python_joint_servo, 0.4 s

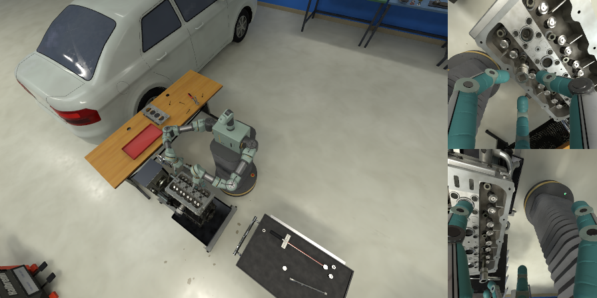R joints 96 48 -84 103 147 -122 -66, 461 -242 1024, -12 9 -99, -96 26 14, 142, tips 0 -82 147, 71 41 147, -71 41 147. L joints 84 8 -69 94 127 -139 -57, 513 -16 1016, 18 0 -98, 97 -17 18, 44, tips 0 30 146, 26 -15 146, -26 -15 147. Torso joints 362. Base. Camera 750 552 2515, -37 -34 -87, -56 82 -9
right.servo_j([1.669, 0.841, -1.470, 1.798, 2.560, -2.134, -1.145])
right.gripper.move(0.142)
right.move_thumb(0.000, -0.082, 0.147)
right.move_index(0.071, 0.041, 0.147)
right.move_middle(-0.071, 0.041, 0.147)
left.servo_j([1.465, 0.147, -1.207, 1.637, 2.224, -2.432, -0.992])
left.gripper.move(0.044)
left.move_thumb(0.000, 0.030, 0.146)
left.move_index(0.026, -0.015, 0.146)
left.move_middle(-0.026, -0.015, 0.147)
torso.move(0.362)
base.move(0.000, 0.000, 0.000)

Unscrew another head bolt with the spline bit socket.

right.move_thumb(0.000, -0.083, 0.147)
right.move_index(0.070, 0.040, 0.147)
left.servo_j([1.385, 0.150, -1.203, 1.652, 2.136, -2.419, -1.016])
left.gripper.move(0.045)
left.move_index(0.027, -0.015, 0.146)
